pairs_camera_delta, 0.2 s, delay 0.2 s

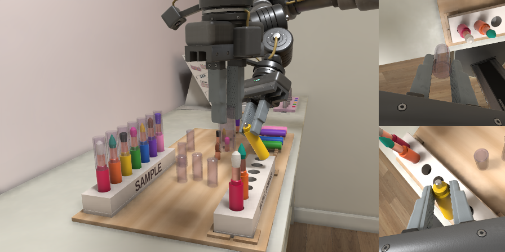R 127 6 702, -35 88 -32, -57 8 82, 22. L 53 -19 471, 4 97 24, 71 -20 68, 23. Base. Camera 315, -4 -97 -24

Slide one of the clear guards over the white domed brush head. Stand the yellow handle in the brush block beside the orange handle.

R: position x=-12 y=+14 z=-49 rotation rx=-6.1 ry=-13.4 rz=+12.3 grip=-10 | L: position x=+0 y=+0 z=+0 grip=-4 | base forward=+0 left=+0 turn_left=+0.0
